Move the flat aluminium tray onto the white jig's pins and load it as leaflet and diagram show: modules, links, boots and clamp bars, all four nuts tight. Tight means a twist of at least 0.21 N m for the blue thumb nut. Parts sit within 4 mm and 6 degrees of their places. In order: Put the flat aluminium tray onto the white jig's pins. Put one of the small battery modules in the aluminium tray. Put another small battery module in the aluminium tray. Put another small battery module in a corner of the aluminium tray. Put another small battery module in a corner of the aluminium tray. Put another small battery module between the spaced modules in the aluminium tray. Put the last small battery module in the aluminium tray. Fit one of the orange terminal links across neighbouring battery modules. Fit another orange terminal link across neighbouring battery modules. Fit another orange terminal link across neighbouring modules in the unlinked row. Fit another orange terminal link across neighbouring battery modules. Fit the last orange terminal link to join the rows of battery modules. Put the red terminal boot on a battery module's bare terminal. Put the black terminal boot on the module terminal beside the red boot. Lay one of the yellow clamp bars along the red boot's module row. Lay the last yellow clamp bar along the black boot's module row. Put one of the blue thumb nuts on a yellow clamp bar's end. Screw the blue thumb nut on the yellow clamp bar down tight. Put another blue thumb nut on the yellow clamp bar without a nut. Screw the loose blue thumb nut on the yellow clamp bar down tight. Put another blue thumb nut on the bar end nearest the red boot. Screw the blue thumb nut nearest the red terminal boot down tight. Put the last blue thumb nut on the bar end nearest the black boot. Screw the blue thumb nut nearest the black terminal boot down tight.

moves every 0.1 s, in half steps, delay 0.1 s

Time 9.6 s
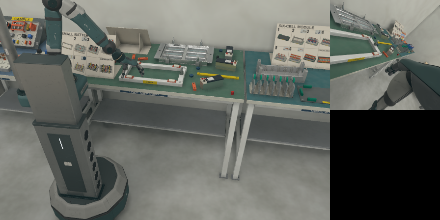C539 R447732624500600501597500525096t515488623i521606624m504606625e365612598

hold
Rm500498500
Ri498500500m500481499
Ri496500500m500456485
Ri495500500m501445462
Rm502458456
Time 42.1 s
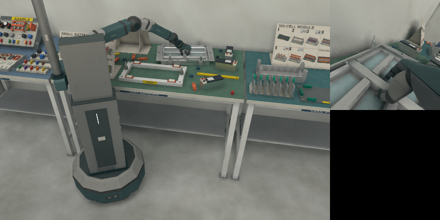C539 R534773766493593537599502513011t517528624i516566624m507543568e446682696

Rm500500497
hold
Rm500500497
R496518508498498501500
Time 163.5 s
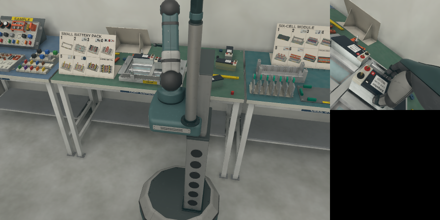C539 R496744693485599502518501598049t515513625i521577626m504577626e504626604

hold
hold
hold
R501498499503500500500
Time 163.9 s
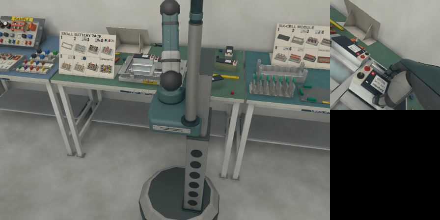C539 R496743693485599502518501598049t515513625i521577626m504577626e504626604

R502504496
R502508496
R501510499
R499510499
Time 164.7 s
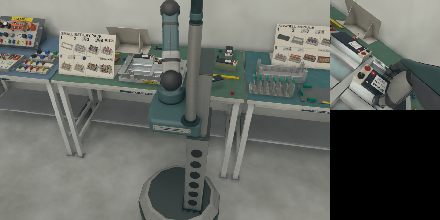C539 R496749692485599503518499598049t515513625i521577626m504577626e504628607

R499504499
R501504499
R503504497500500500500
hold
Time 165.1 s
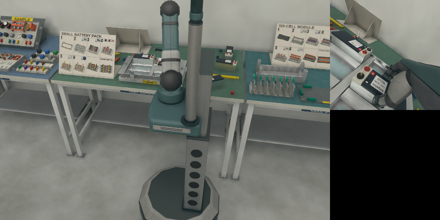C539 R496751692485599503518499598049t515513625i521577625m504577626e504630608

hold
hold
R499502499t501510499i500494499m500496499
Rt499500500i500499500m500499500
Rt500498500i500503500m500503500
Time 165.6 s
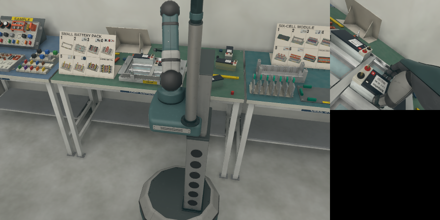C539 R496751692485599504518499598049t515513625i521576625m504577625e504630608

Rt500496500i500505500m500505500
Rt500495500i500508500m500508500
Rt501497500i500506500m500506500
Rt501500500i500503500m500503500
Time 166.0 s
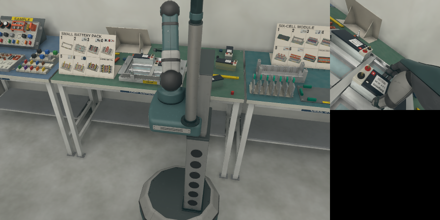C539 R496751692485599504518499598058t515509625i522582625m504582626e504630608

Rt500502500
R500488500
R500466500
R500454500t500496500i500504500m500504500
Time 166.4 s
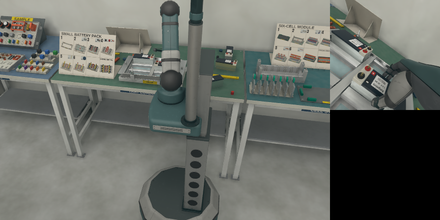C539 R496749692485599503518500598061t515509625i522585625m504585626e504628606

R500456500
R500470500
R500486500
hold
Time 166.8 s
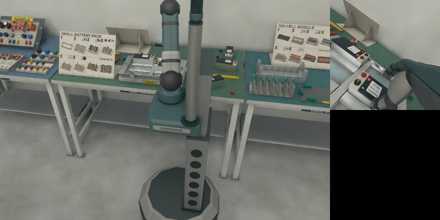C539 R496742692485599504518499598068t515505625i522588626m504588626e504625602

hold
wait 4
R500502500
hold
hold
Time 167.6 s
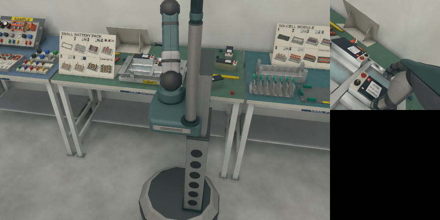C539 R496742692485599503518499598068t515505625i522588626m504589626e504625602

hold
B498500500
B492500500
B484500500
R503498500 B476500499
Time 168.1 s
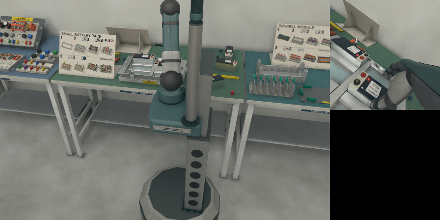C539 R497742692485599503518499598068t515505625i522588626m504589626e505625602

B467500499
B460500499
B453500499
B447500499
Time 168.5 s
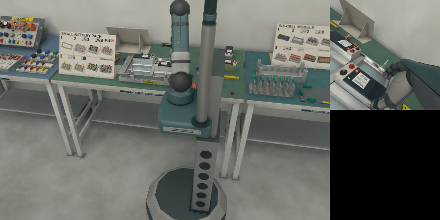C539 R510742690485599503518499598068t515505625i522588626m504589626e518625600

B442500499
B437500500
B433500500
B431500500
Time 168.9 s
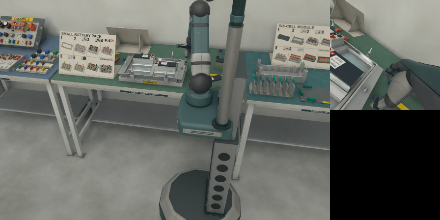C539 R535742686485599503518499598068t515505625i522588626m504589626e543625596

B430500500
R500500500 B430500500
B431500500
B433500501
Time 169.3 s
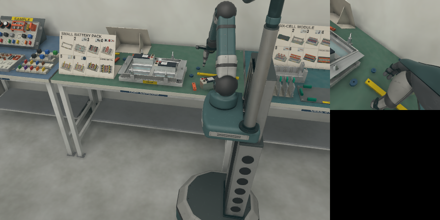C539 R569742680485599503518499598068t515505625i522588626m504589626e581625589

B435500501
B439500500
B444500500
B449500500
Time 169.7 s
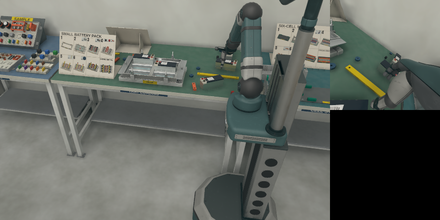C539 R594742676485599503518499598068t515505625i522588626m504589626e601625586

B456500500
B463500500
B471500500
B479500500
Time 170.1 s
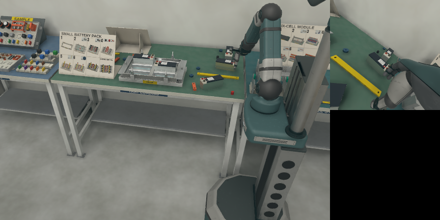C539 R613742672485599503518499598068t515505625i522588626m504589626e621625582

B487500501
hold
hold
hold
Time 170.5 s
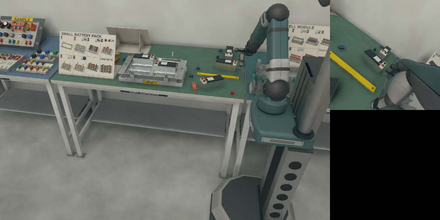C539 R619742671485599503518499598068t515505625i522588626m504589626e627625581

hold
hold
hold
R498500504
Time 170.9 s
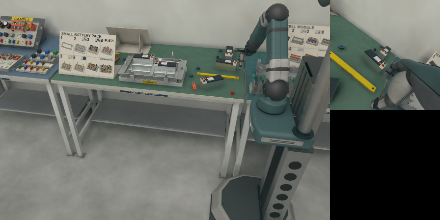C539 R619742671485599503518499598068t515505625i522588626m504589626e627625581

R494504528500502503500
R487508556501506507500
R479512580504510510500
R476514597505510511500
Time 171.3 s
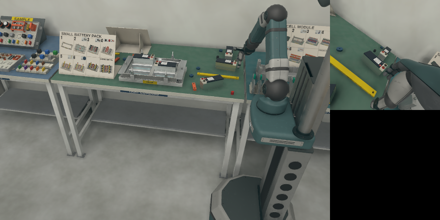C539 R617742678482598504520500598068t515505625i522588626m504589626e626628585

R476514603504512513500
R476516603504512513500
R474514598504512513500
R476512591505510511500
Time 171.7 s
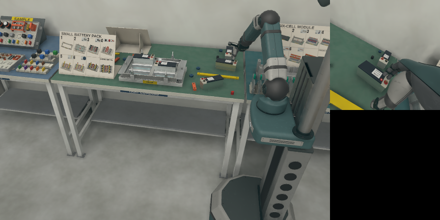C539 R612746699474596507528500596068t515505625i522588626m504589626e624640598

R484510573505508509500
R490508551504506507500
R495502527
hold
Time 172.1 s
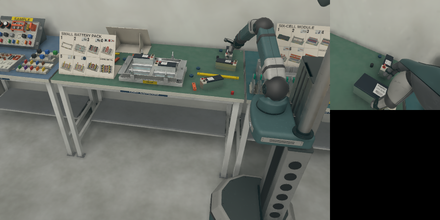C539 R607748716468594511534500594068t515505625i522588625m504589626e623653608

R500500500
hold
R500504500
R501522504
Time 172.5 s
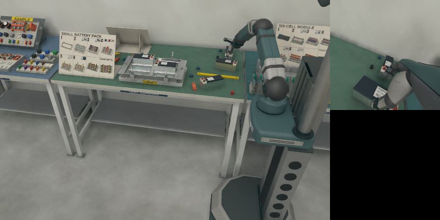C539 R607748717468594512535500594068t515505625i522588625m504589626e623653608

R503544509500500500500
R501552510
R501550504
R501542501
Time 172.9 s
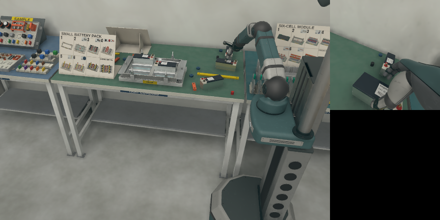C539 R607757718468594512535500594068t515505625i522588625m504589626e623660611

R501534501
R500520500
hold
hold
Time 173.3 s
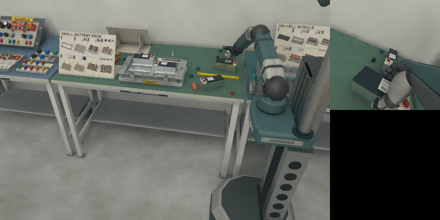C539 R607763718468594512535500594068t515505625i522588625m504589626e623663613

Rt500505500i500494500m500494500
Rt500511500i500488500m500488500
Rt500511500i500488500m500488500
Rt500510500i500495500m500495500
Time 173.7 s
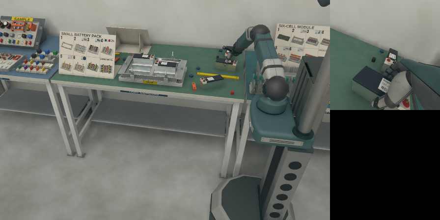C539 R607763718468594512535500594054t515512625i522581626m504581626e623663613

Rt500500499m500499500
Rt501511498i499491498m500496498
Rt502523496i499483497m500491498
Rt502529494i499479496m501489497
Rt502528494
Rt502530493i499477495m501486497
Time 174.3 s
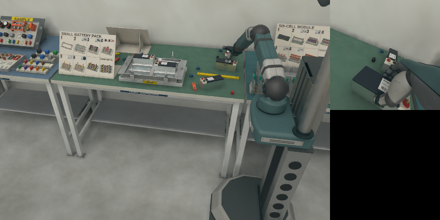C539 R607763718468594512535500594048t515516624i521579625m504579625e623663613

Rt502528493i499478495
Rt502527494i499479496m500487497
Rt502526494i499480496m500488497
R501494499t502523495i500482497m500489498
R501472499t501522496i500483497
R501444499t501521496m500490498
R500410500i499485498
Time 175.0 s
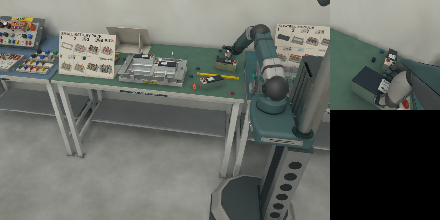C539 R607761718468594511535500594048t514514624i522577625m504578626e623662612

R501390499t503520497i499487498m500492498
R503388500
R501392499t503519497i500488498
R501398499t503518497
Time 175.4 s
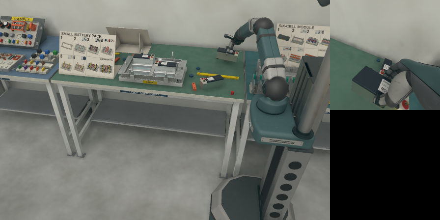C539 R608737718468594512535500594049t514514625i521577626m504578626e623649605

R500402500
R500420500
R500442497
R500468497t502520497
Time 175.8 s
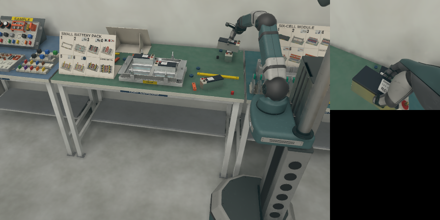C539 R608721718468594512535500594049t515514624i521577626m504578626e623643601

hold
hold
hold
B502500500
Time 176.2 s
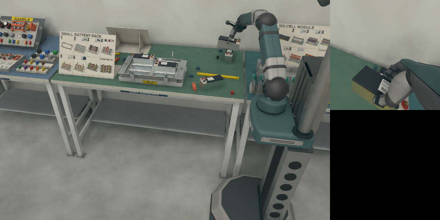C539 R608720719468594512535500594049t515514624i521577626m504578626e623643600

B507500501
B515500503
B523500505
B531500507
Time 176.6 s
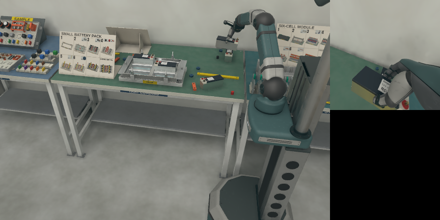C539 R601720719468594512534500594049t514514624i521577626m504578626e617643601

R499492499 B538500509
B544500510
B550501511
B555501512
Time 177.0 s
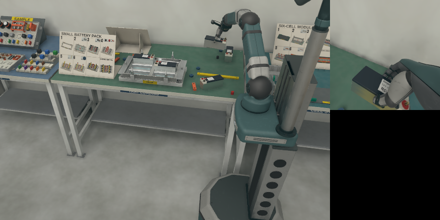C539 R580720721468594511532500595049t514514624i521577626m504578626e603643603

B561501511
B565501512
B567501513
B569501513
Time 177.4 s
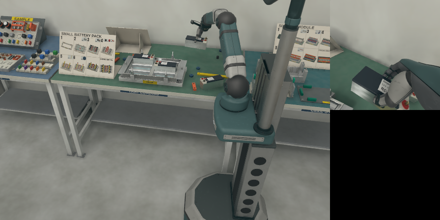C539 R541720722467594509527500596049t514514624i521577626m504578626e566643606

B571501514
B571501515
B570501514
B569501513
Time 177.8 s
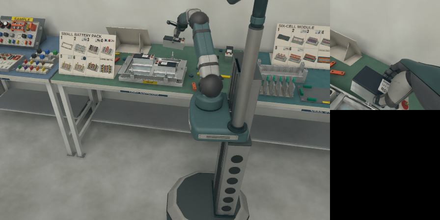C539 R502720722467594508523500597049t514514624i521577626m504578626e532643607

B566501513
Rt504520497 B563501513
B559501512
B554501510
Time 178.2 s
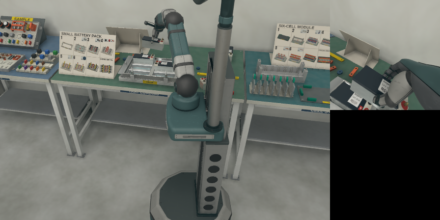C539 R471720721467594507520500598049t515514625i521577626m504578626e509643606

B548500509
B542500507
B536500508
B529500507
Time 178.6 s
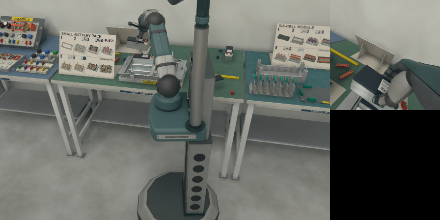C539 R446720719467594506517500599049t516514625i521577626m504578626e485643606

B521500505
B513500503
Rt501520497i500487498
hold
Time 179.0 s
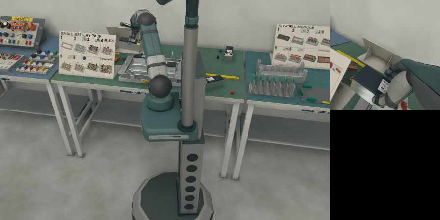C539 R436720718467594505516500599049t516514625i521577626m504578626e474643605

hold
hold
hold
hold
